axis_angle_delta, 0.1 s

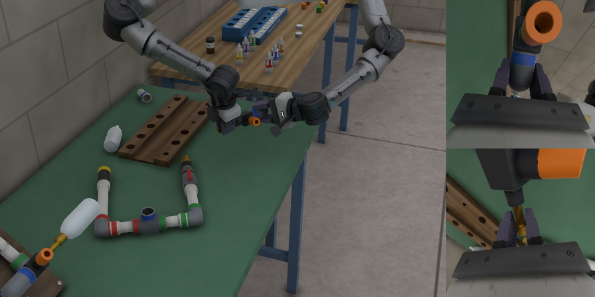R 385 -299 924, -29 11 -95, 92 29 -25, 18. L 353 -180 934, -69 -66 -29, -22 -19 96, 34. Base. Camera 1725 -681 1730, -81 23 -53, 28 96 -3

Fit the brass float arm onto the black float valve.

right position: -0.1 0.2 0.1; rotation: 0.95 0.29 0.12 1.6; gripper: 0.0
left position: -0.2 -0.1 0.2; rotation: -0.13 -0.39 0.91 0.9; gripper: 0.0
base: 0.0 0.0 0.0
